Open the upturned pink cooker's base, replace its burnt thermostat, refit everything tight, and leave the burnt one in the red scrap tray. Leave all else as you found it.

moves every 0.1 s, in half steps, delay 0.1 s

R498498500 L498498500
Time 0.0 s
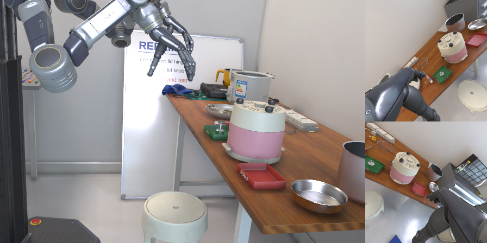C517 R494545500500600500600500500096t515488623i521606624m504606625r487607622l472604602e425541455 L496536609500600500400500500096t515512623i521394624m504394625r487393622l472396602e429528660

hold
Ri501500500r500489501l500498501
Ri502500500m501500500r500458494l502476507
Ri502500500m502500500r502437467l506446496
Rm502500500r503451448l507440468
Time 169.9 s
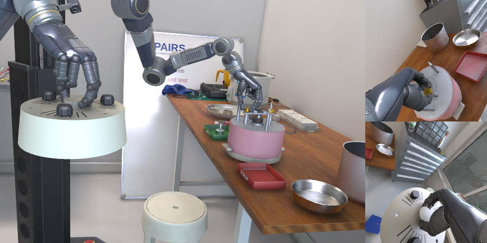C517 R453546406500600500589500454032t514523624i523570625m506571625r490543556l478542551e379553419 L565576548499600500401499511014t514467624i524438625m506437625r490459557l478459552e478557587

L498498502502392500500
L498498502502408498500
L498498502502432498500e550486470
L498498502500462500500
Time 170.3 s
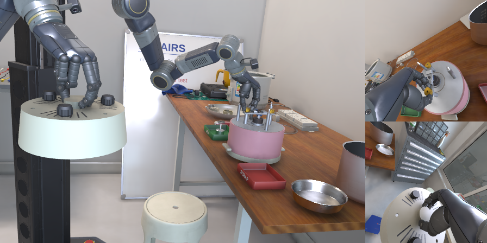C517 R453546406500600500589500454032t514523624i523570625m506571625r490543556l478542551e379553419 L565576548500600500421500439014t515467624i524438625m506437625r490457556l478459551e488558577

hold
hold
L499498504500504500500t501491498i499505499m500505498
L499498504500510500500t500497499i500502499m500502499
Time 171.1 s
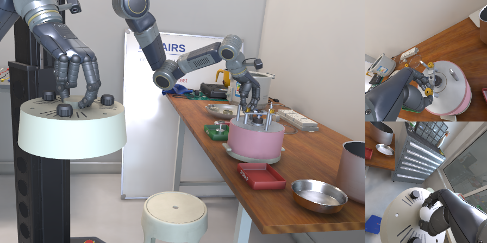C517 R453546406500600500589500454032t514523624i523570625m506571625r490543556l478542551e379553419 L565575548500600500420500441018t516470624i524437625m506437625r490457556l478459551e488557578

L498492502498608500500t499499499e454492554
L498496500498610500500e468482554
L498500500498612500500r500500501l500500501
L500500502498612500500t500501500i500499500r500502504
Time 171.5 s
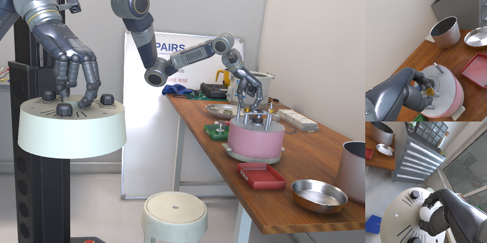C517 R453546406500600500589500455032t514523624i523570625m506571625r490543556l478542551e379553419 L565574548499600501401499513019t515469623i524436625m506435625r490457556l478459551e479556588

L500498500498612498500t500502501r500501503l501503503
L498496500498610498500
L498496500498610500500r500500503l501502503
L500496500498610500500r500500503
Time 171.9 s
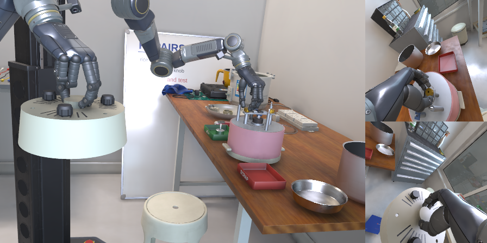C517 R453546406500600500589500454032t514523624i523570625m506571625r490543556l478542551e379553419 L565574548500600501443499582021t515471624i524435625m506435625r490458559l479461554e485547597

L500498500498610500500m500499500r500500503l500500502
L500498500498608500500l500500502e589434472
L498504500500590500500r500500502
L498510502500566500500r500500502l500500502
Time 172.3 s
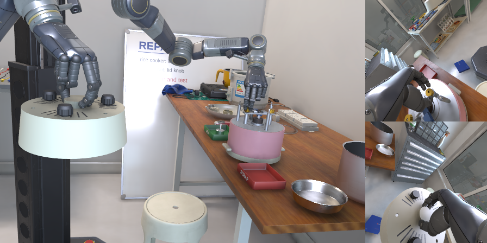C517 R453546406500600500589500454032t514523624i523570625m506571625r490543556l478542551e379553419 L565574548500600500522500598022t515471624i524435625m506435625r490459563l479462557e503534594

L496508501500536500500
Lr500501501
Lr500501501l500499501
Lr500501501
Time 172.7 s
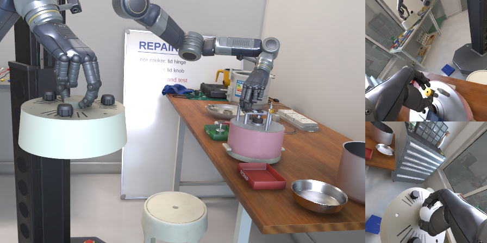C517 R453546406500600500589500454032t514523624i523570625m506571625r490543556l478542551e379553419 L565576548500600500551500586022t515471624i524435625m506434625r490459565l478462559e510529590

Lt500496500i500503500m500503500
Lt500495500i500504500m500504500r500500501
Li500504500m500504500
Lt500497499i499500500m500500499
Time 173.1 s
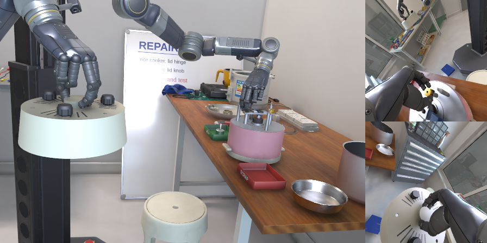C517 R453546406500600500589500454032t514523624i523570625m506571625r490543556l478542551e379553419 L565576548500600500550500586017t515469625i524437625m506437625r490460566l478461560e510529590

Lt501491497i499502499m500502499r500500498l501500498
Lt502486495i499505498m500504498r500500497
L498498500500498500500i499506498m500505498r500500497l501500497
L498498500500478500500t501487496i499507498m500506498r500500497
L498498500500452498500r500500497l501500498e464524528
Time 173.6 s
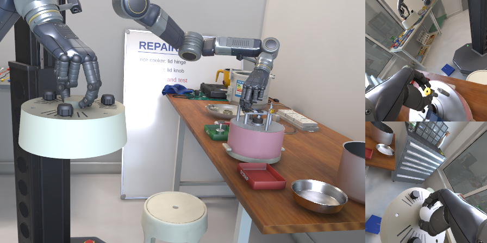C517 R453546406500600500589500454032t514523624i523570625m506571625r490543556l478542551e379553419 L566576548500600501548500588015t515467624i524437625m506437625r490460563l479461557e510529590

L496498503500424498500r500500497l500500498
L496500503500402498500r500500497l500500498
L496500501500392500500e411560524
L498500500500390500500r500499497l500499498
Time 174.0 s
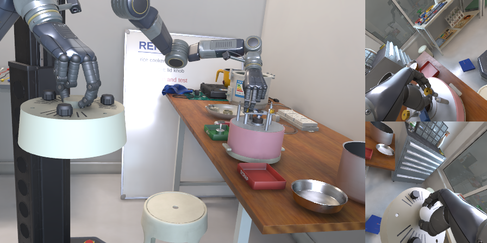C517 R453546406500600500589500454032t514523624i523570625m506571625r490543556l478542551e379553419 L565576549500600501489499599015t515467624i524438625m506437625r490460560l479461554e497538596

L498500500500390500500
L498500500500390500500
L498500500500390500500r499499499l500499498
L498500500500388500500
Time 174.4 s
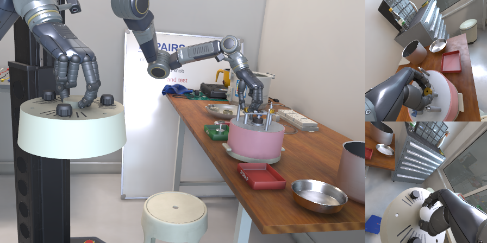C517 R453546406500600500589500454032t514523624i523570625m506571625r490543556l478542551e379553419 L565576548500600500419500559015t515467624i524438625m506437625r490459557l479460552e481550596

L498500500500388500500e499532454
L500500502502390500500t502488497r500499499l500499500
L500500502502390500500
L498498502502392500500e561496452
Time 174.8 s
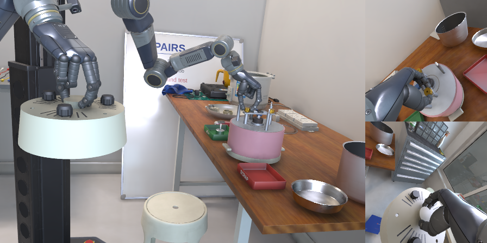C517 R453546406500600500589500454032t514523624i523570625m506571625r490543556l478542551e379553419 L565576548500600500402500481015t515467624i524438625m506437625r490458556l478458551e480558585

L498498502502408500500
L500498502502432500500
L498498502500464500500
L498498502500488500500
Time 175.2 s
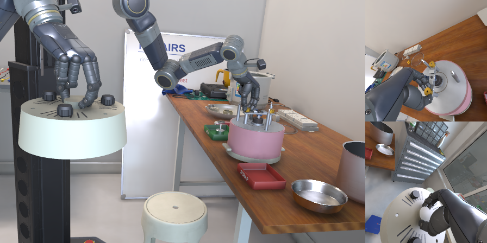C517 R453546406500600500589500455032t514523624i523570625m506571625r490543556l478542551e379553419 L565576548500600500430500428015t515467624i524438625m506437625r490458556l478458551e491557576

hold
hold
L499500504500504500500t501491497i499505498m500504498
L499498504500510500500t500497499i500502499m500501499
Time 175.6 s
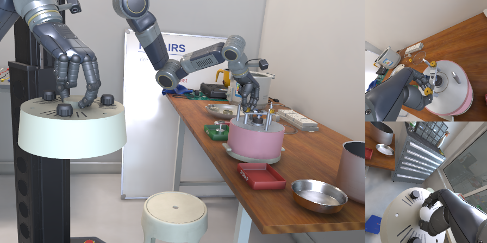C517 R453546406500600500589500454032t514523624i523570625m506571625r490543556l478542551e378553419 L565576548500600500432500427015t515467624i524438625m506438625r490458556l478458551e492556575

L499496504500524500500t500501500i500499500m500499500
L499494504500544500500t500502500i500498500m500497500e474504528
L498492502498572500500i500497500
L498490500498598500500i500498500m500499500e447502549
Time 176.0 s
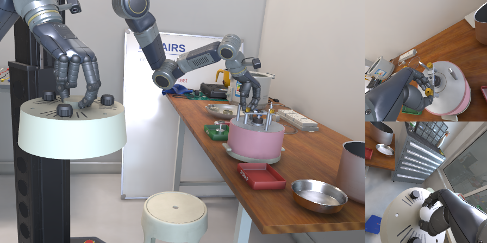C517 R453546406500600500589500454032t514523624i523570625m506571625r490543556l478542551e379553419 L565575548499600501415500447019t516470624i524436625m506436625r490458556l478458551e489557578

L498492500500608500500i500500501e451494552
L498496502500610498500i500501500e466484554
L498498500498612500500t499501500r500502503l500500502
L498498500498612500500i499500500m500500501r500502506l501502505
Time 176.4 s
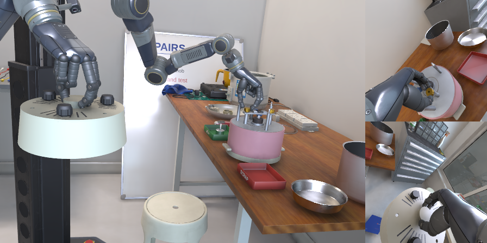C517 R453546406500600500589500454032t514523624i523570625m506571625r490543556l478542551e379553419 L565574548500600501403499523020t516470624i524436625m506435625r490458556l478458551e479556589

L500498502498610500500i500499500l500501503
L498498502498610500500l501502504
L498498500498612500500r500500502
L500496500498612500500r500500502l501501503
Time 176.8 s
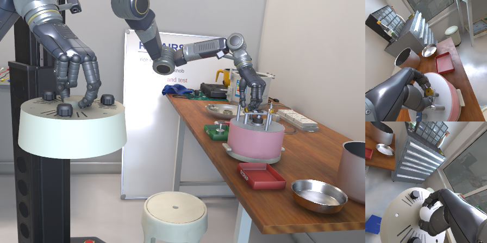C517 R453546406500600500589500454032t514523624i523570625m506571625r490543556l478542551e379553419 L565574549500600501452499588021t515471624i524435625m506435626r490460562l478460556e485546598

L500496500498610500500r500500502e589434484
L498498498498606500500r500500502
L498504498498590500500l500500501
L498510500498566500500r500500501
